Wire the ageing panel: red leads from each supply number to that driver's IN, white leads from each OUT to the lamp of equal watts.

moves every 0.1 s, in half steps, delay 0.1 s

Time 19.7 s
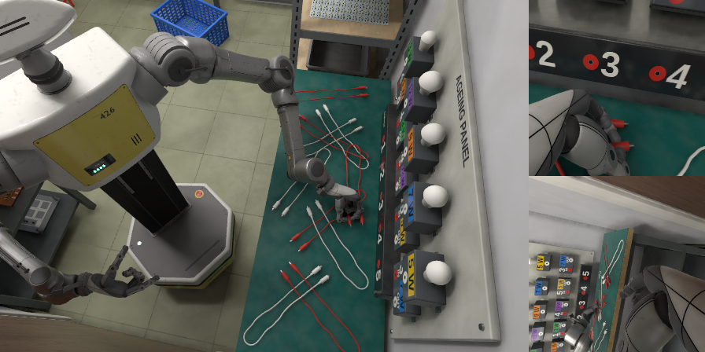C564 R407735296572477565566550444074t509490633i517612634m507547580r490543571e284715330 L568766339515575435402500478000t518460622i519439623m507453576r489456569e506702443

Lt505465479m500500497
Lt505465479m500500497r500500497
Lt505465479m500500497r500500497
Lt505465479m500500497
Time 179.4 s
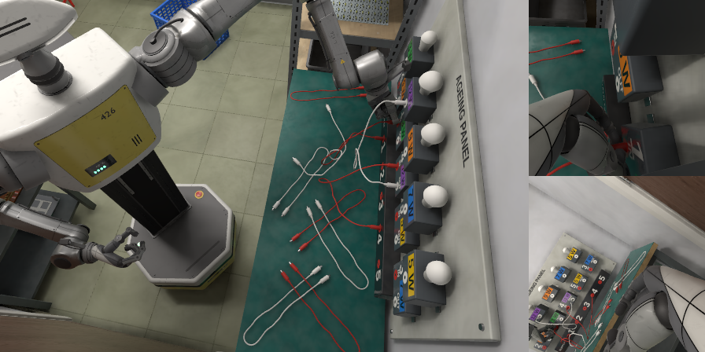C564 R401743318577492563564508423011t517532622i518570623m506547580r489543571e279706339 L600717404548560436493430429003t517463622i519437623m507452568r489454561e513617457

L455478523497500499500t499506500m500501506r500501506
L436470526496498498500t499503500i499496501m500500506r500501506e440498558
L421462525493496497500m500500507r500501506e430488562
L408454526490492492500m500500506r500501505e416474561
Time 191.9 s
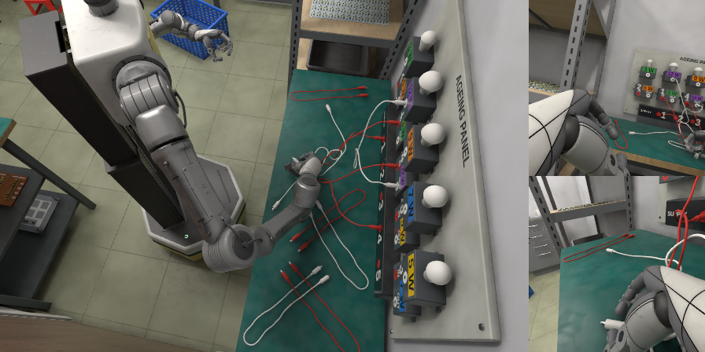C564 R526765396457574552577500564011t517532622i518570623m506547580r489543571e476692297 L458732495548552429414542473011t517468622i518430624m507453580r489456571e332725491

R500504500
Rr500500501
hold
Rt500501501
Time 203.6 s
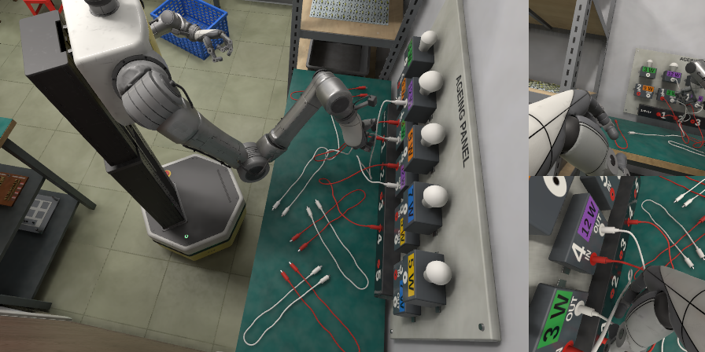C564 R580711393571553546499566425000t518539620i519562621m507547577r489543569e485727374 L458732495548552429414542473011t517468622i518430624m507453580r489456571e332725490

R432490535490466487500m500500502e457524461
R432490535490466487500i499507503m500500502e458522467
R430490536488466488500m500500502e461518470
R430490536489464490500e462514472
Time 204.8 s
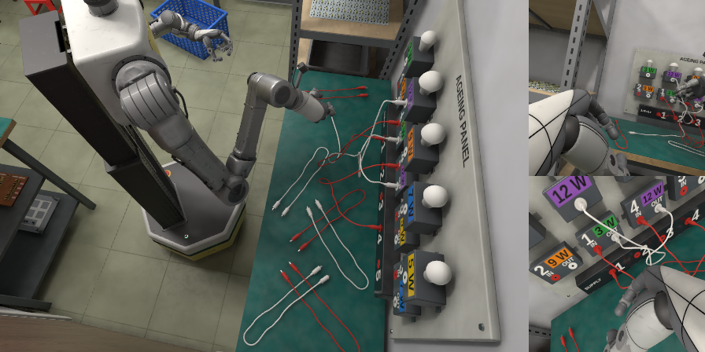C564 R546706425536555575571536440011t517532622i518569624m507547580r489543571e470734357 L458732495548552429414542473011t517468622i518430624m507453580r489456571e332725491

R524500572490466487500e542480500
R522512562490466487500
R517530551488466488500
R512550535490466487500
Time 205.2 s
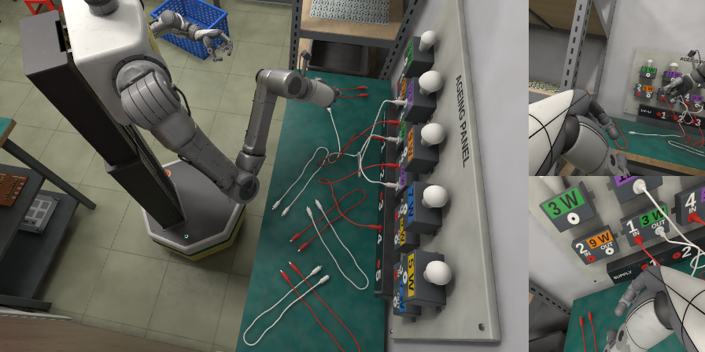C564 R550710439521560577587524457011t517532622i518569624m507547580r489543571e477730356 L458732495548552429414542473011t517468622i518430624m507453580r489456571e332725491

R508564524490466487500
R506574517491466489500
R508576516491466489500e499488456
R508576516490468487500e505486459
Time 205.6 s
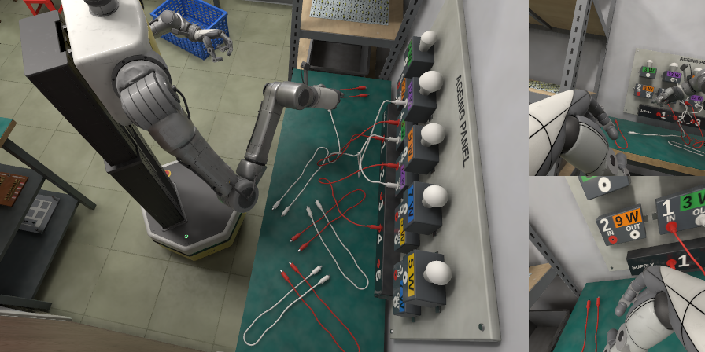C564 R551723444508564576596515477011t517532622i518569624m507547580r489543571e475730349 L458732495548552429414542473011t517468622i518430624m507453580r489456571e332725490

R506576517490468487500
R509576518490466487500
R514576515490468487500
R525576506491474489500
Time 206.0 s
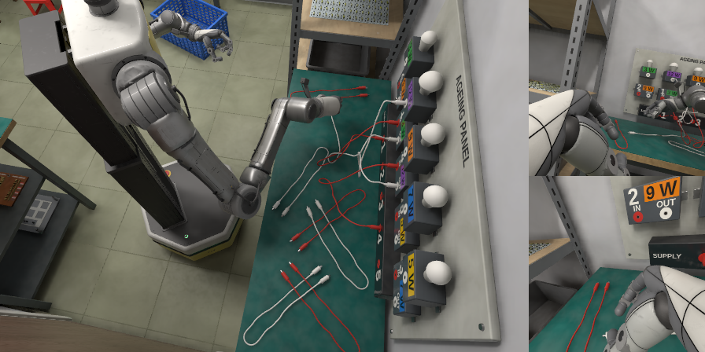C564 R553740448496570571600505501011t517532622i518569624m507547580r489543571e478727342 L458732495548552429414542473011t517468622i518430624m507453580r489456571e332725491

R534572498493478493500
R532554494495484496500
R525532494498492497500
R512514497
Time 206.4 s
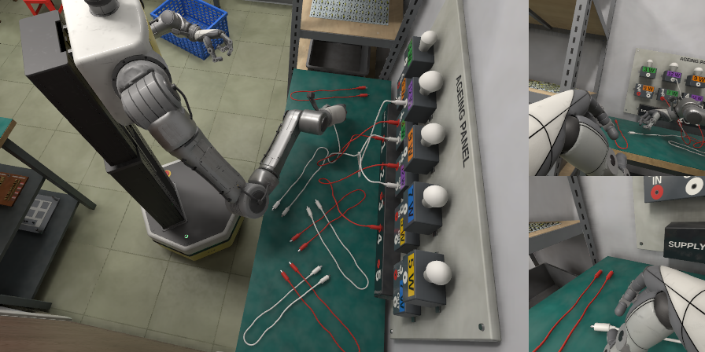C564 R559755448489574566599500516011t517532622i518569624m507547580r489543571e484722341 L458732495548552429414542473011t517468622i518430624m507453580r489456571e332725490

R502504496499500498500
R499498498
hold
R501500502
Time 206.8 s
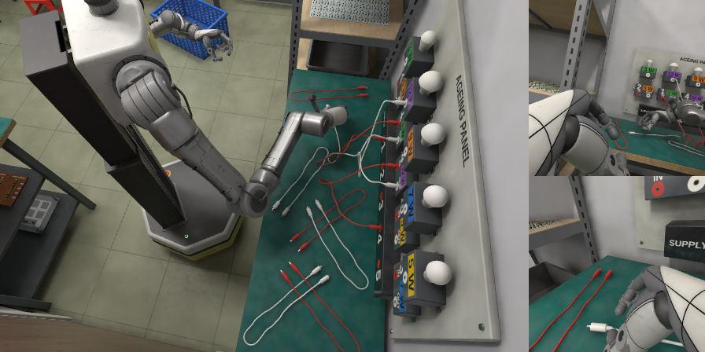C564 R560756448489574566599500517011t517532622i518569624m507547580r489543571e484722341 L458732495548552429414542473011t517468622i518430624m507453580r489456571e332725490

R502506511500496500500
R501512525500492500500
R503520538500488500500
R505526546500486500500
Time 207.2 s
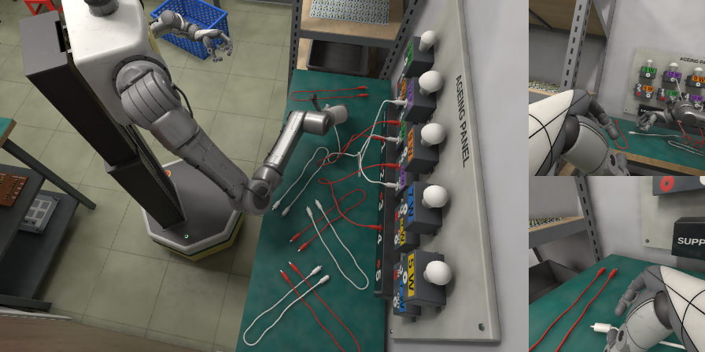C564 R560758451486574565598500521011t517532622i518569624m507547580r489543571e486722343 L458732495548552429414542473011t517468622i518430624m507453580r489456571e332725490

R504528533500488500500e527488525
R501528513e514494515
R498524501
R497516499
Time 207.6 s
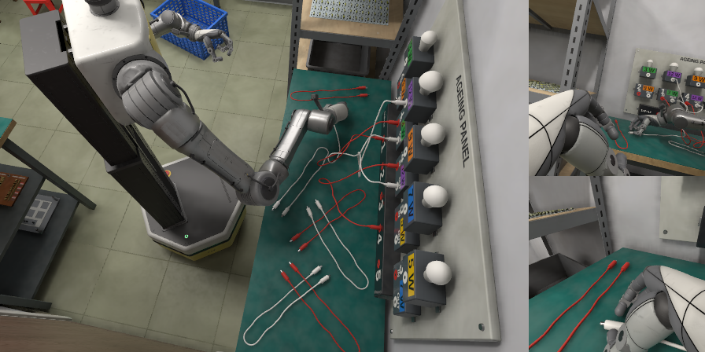C564 R561765457482574564596500527011t517532622i518569624m507547580r489543571e491720348 L458732495548552429414542473011t517468622i518430624m507453580r489456571e332725490

hold
hold
R500502500t500501500i500498500
Rt501505500i501495500
Rt501505500
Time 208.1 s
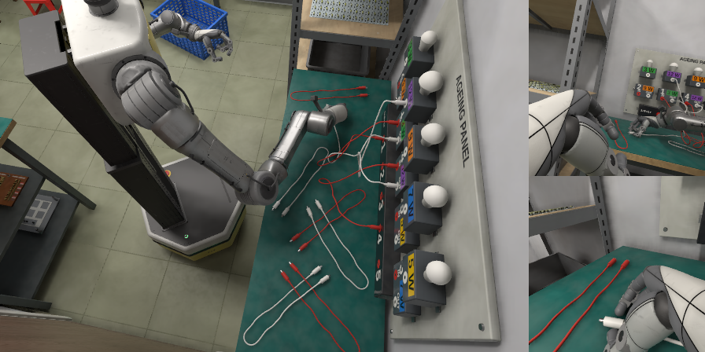C564 R561766457482574564596500527010t517532622i518569624m507547580r489543571e491720349 L458732495548552429414542473011t517468622i518430624m507453580r489456571e332725490

Ri500495500
Rt501504500i500495500
Rt501504500i500495500
Rt501504500i500497500
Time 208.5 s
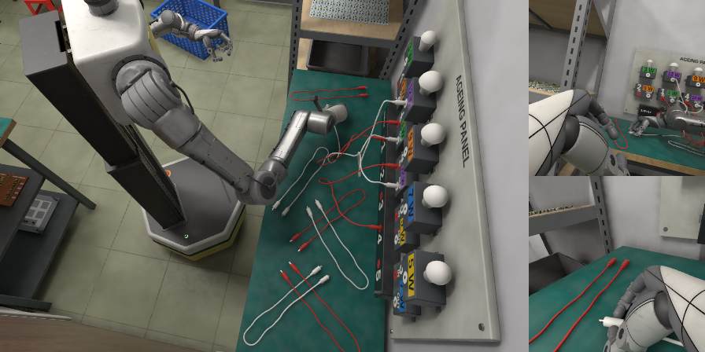C564 R561766458482574564596500527003t517536622i519564624m507547580r489543571e491720349 L458732495548552429414542473011t517468622i518430624m507453580r489456571e332725491

Rt500504499i501495498m500500499
Rt501509497i502490495m500500497r500500497
Rt501513495i502486493m500500496
Rt501513495i502487493r500500497
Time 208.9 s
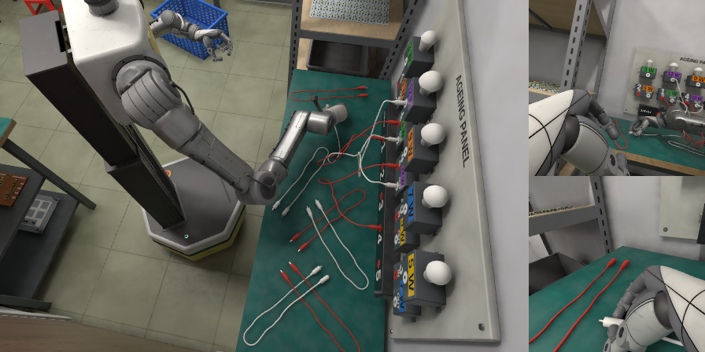C564 R561766458482574564596500527000t518538622i519562624m507547579r489543571e491720349 L458732495548552429414542473011t517468622i518430624m507453580r489456571e332725490

Rt501513496m500500497r500500497
Rt501513496m500500497r500500497
Rt501513496m500500497r500500497
Rt501512496m500500497r500501497
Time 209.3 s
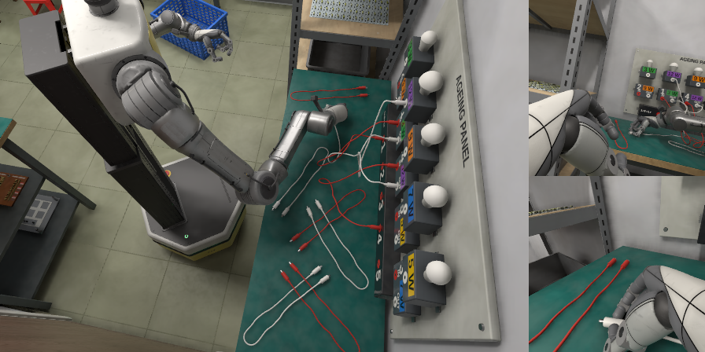C564 R561766458482574564596500527000t518538622i519561623m507547574r489543566e491720349 L458732495548552429414542473011t517468622i518430624m507453580r489456571e332725490

Rt501512496m500500497r500501497
R499494498t501512496m500500497r500501497
R499486498t501512496m500500497r500501497
R501466497501502502500t501510496i502490495m500501497
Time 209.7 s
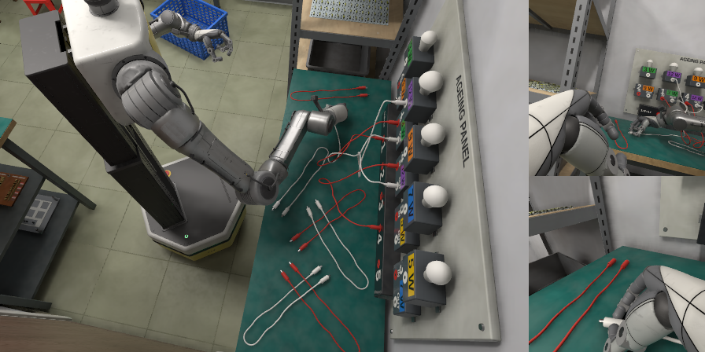C564 R561765457482574564596500527000t518538622i519561623m507547571r489545562e491720349 L458732495548552429414542473011t517468622i518430624m507453580r489456571e332725490

R503444493504504502500t500507498i501493497r500501498
R507424489506508506500t500505499i501495498r500502499
R511408484508514509500t500505498m500501499
R515398482509516511500t500506498i501493497r500501500e516480481
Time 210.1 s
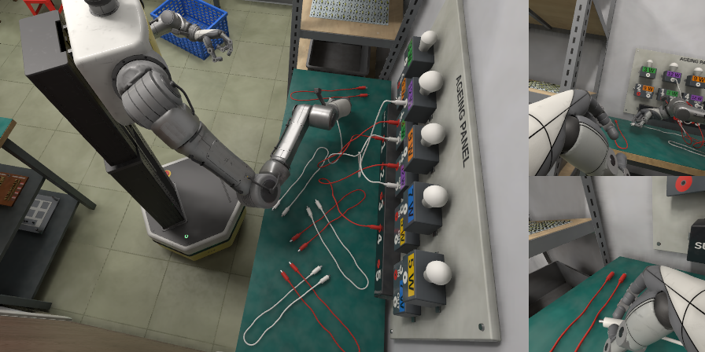C564 R563749455483571568598503521001t518538622i519561624m507548568r489547560e492718345 L458732495548552429414542473011t517468622i518430624m507453580r489456571e332725490

R516396481509516511500t501508497i502492496e522476482
R515396482509516511500t501509497i502491495e522476486
R515396482509516511500t501510497i502490495
R515396482510516513500t501512496i502489494
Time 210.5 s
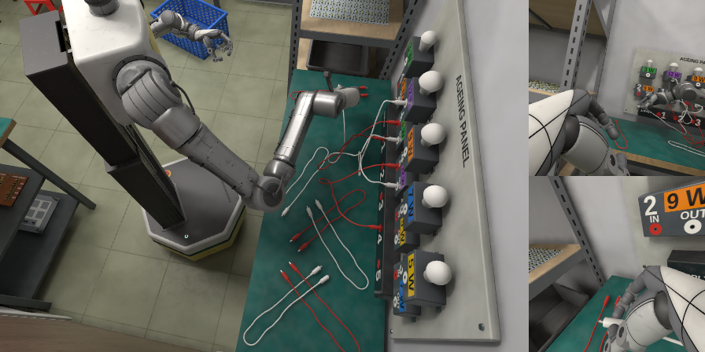C564 R567727452487565575599511508001t518538622i520561624m507549567r489547560e496713341 L458732495548552429414542473011t517468622i518430624m507453580r489456571e332725490

R515398482510516513500t501513495i502488493
R514406484512516512500t501512495
R510420486513518513500t501512496
R504442488512522516500t501512496
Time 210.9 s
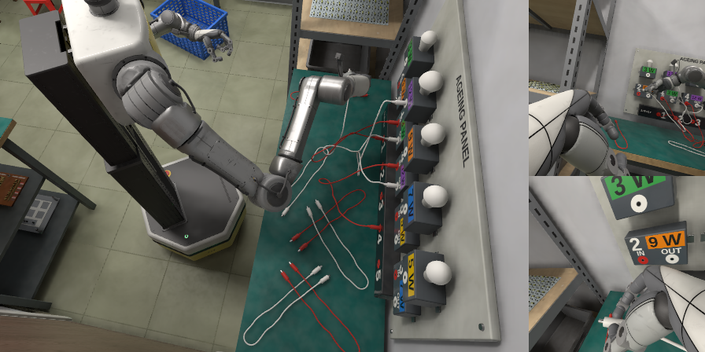C564 R570706448491557582598520497000t518539622i520561623m507549567r489547560e500709342 L458732495548552429414542473011t517468622i518430624m507453580r489456571e332725490

R499464491513526518500t501511497i501489495e498508515
R496478493515528517500t501512495i501488494
R495482496516528518500t501510496i501490495
R493484497516526518500t501509497i502491496
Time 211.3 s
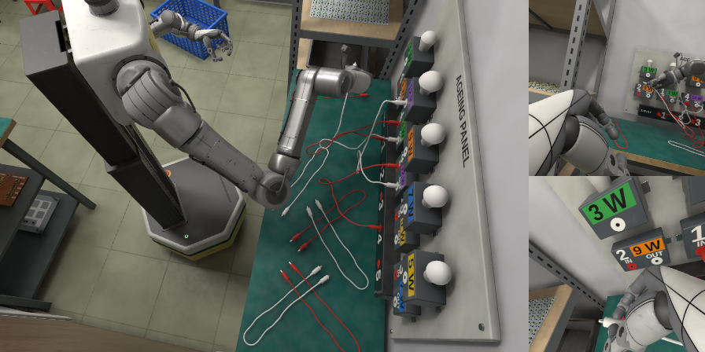C564 R570700447501546589592535480000t518539622i519561624m507549567r489547560e499713346 L458732495548552429414542473011t517468622i518430624m507453580r489456571e332725490

R495484496516526518500t501510497i502489495
R494484494516528518500t501509497i502491495
R492482495516528518500t501508497i501492496
R493484497516528518500t501509497i502490495
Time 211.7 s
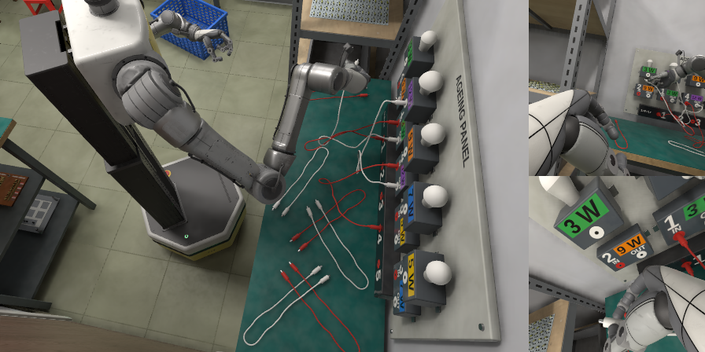C564 R570696446515536592580550468000t518538622i519561624m507549567r489547560e495717353 L458732495548552429414542473011t517468622i518430624m507453580r489456571e332725490

R495484496514528519500t501510496
R493482497514528519500t501512496i502488494e497510537
R493482497516528518500t501512495i502487493e497508537
R495482496516528518500t501512496
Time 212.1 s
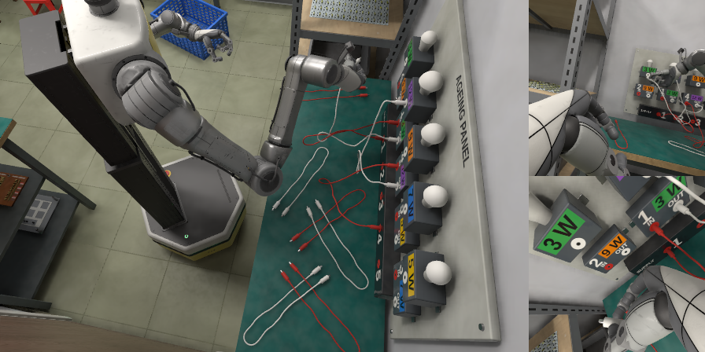C564 R570692445530528591564565459000t518539622i519561624m507549567r489547560e494720361 L458732495548552429414542473011t517468622i518430624m507453580r489456571e332725490

R493482497516528518500t501512496
R494482499516526518500
R494480499516526518500
R493480497514528519500
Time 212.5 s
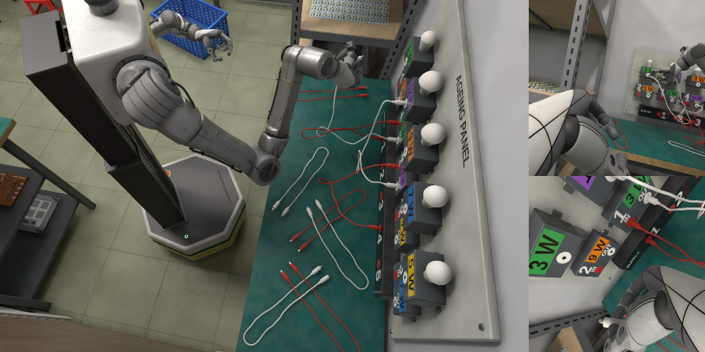C564 R569688445544522587545578457000t518539622i519561624m507549567r489547560e493722371 L458732495548552429414542473011t517468622i518430624m507453580r489456571e332725490

R493482497514528519500t501511496i502489494
R496482498516528518500t501512495i502488493e502494548
R496482498516528518500t501512495e503492547
R494480499516528518500t501510497i502489495e504488552
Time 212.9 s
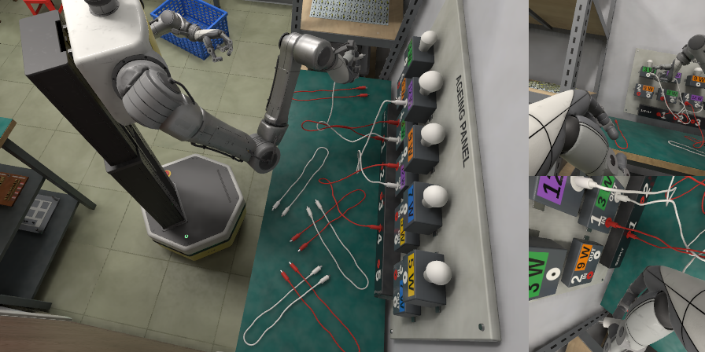C564 R569685444557520579526587459000t518539622i519561623m507549567r489547560e493721379 L458732495548552429414542473011t517468622i518430624m507453580r489456571e332725490

R499482498516528518500t501509497i502491496e505486551
R514484496513526518500t501510497i502490495e508482544
R532490492512522516500t500507498i501493497e510480543
R555496487510518513500t501506498i501494497e515478535
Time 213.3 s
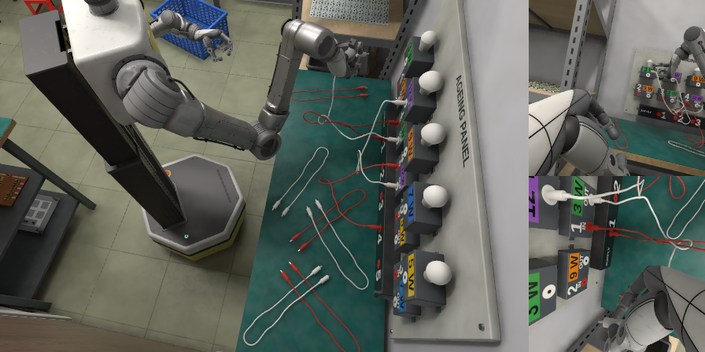C564 R573682443570520568504594467000t518538622i519561624m507549567r489547560e494717392 L458732495548552429414542473011t517468622i518430624m507453580r489456571e332725490

R572502484509516511500t500506498i501493497e521474527
R577502483508514509500t501508497i502492496e524470520
R572502484507514507500t501509497i502490495e525470518
R555502487505510504500t501510496i502489494e520478513
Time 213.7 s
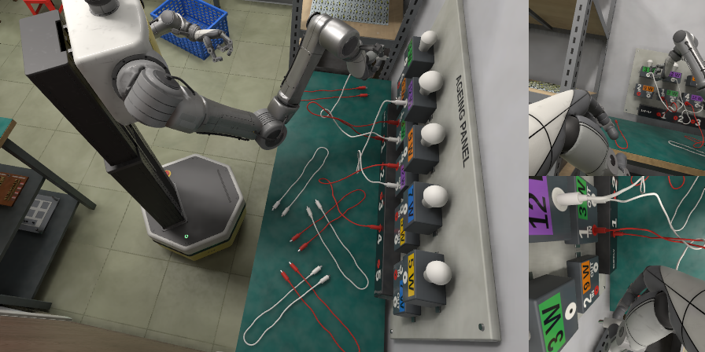C564 R590683440576522561494596473000t518538622i520561624m507549567r489547560e499711397 L458732495548552429414542473011t517468622i518430624m507453580r489456571e332725490

R532500492504506502500t501512496i502488494
R513498494t501513495i502487493
Rt501511496i502489494
Rt501507498i501493497
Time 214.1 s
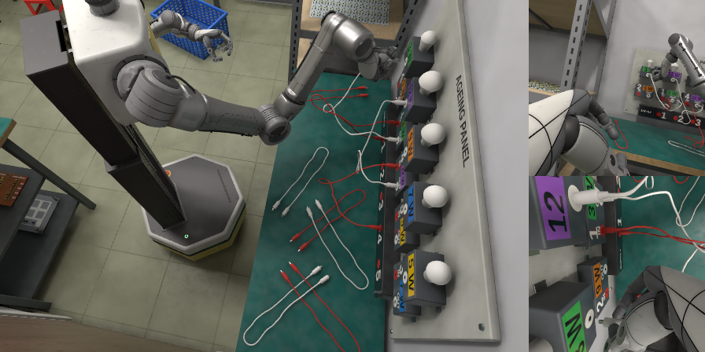C564 R594683438577522560492596475000t518539622i519561624m507549567r489547560e501709398 L458732495548552429414542473011t517468622i518430624m507453580r489456571e332725490

R499498498t500506498i501494497
hold
hold
Rt500506498
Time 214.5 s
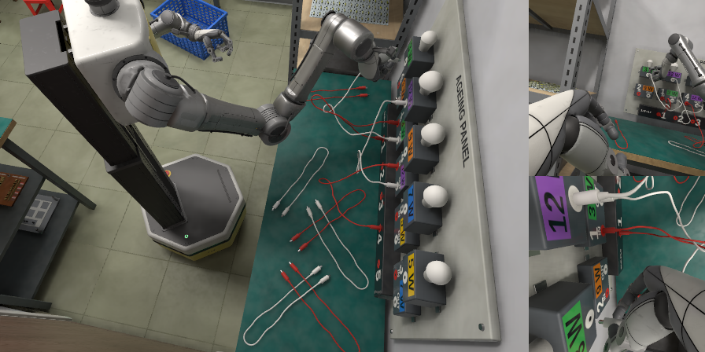C564 R594683439577522560492596475001t518538622i519561624m507549567r489547560e501709398 L458732495548552429414542473011t517468622i518430624m507453580r489456571e332725490

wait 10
R502498496501502502500
R504498495501504502500
R507496496499506503500e501492516
R509496495499506503500e502490518
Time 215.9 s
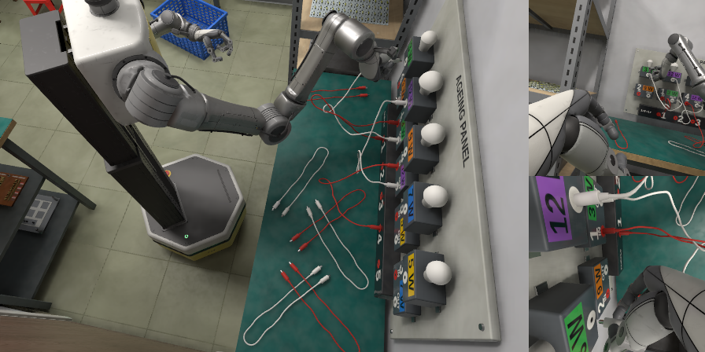C564 R595683438578523558490596475001t518538622i519561624m507549567r489547560e501708400 L458732495548552429414542473011t517468622i518430624m507453580r489456571e332725490

R509498495e503492508
R509498495
R507496496
R505498497
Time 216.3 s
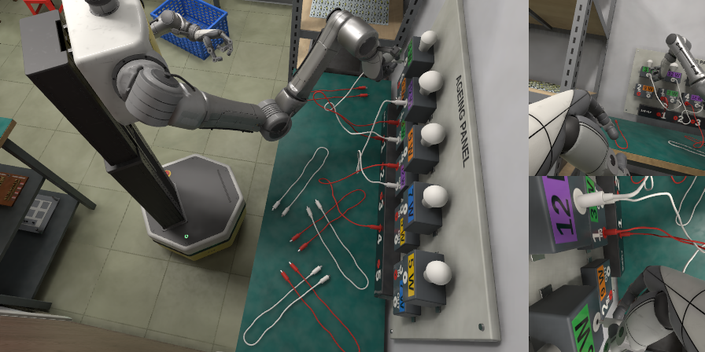C564 R598683437579524557489596475001t518538622i519561624m507549567r489547560e502707401 L458732495548552429414542473011t517468622i518430624m507453580r489456571e332725490

R502498496
hold
Rt500507498i501492497
Rt501508497i502491496
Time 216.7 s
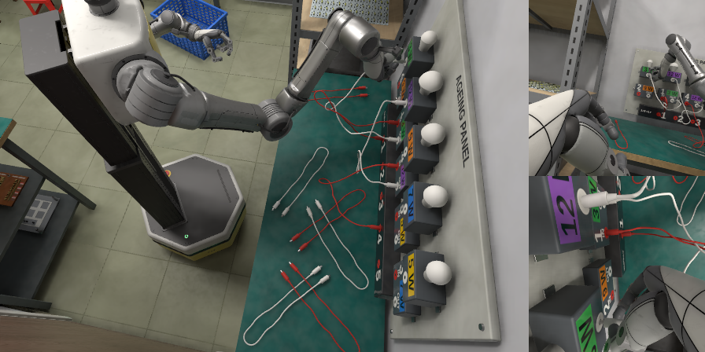C564 R598683437579524557489596475001t518538622i519561624m507549567r489547560e502707400 L458732495548552429414542473011t517468622i518430624m507453580r489456571e332725490

Rt501512496i502487494m500500501r500499501
Rt503522490i505478486m500499502r500499502
Rt504533482i507469476
R502498499t505536480i508468474m500500501r500500501
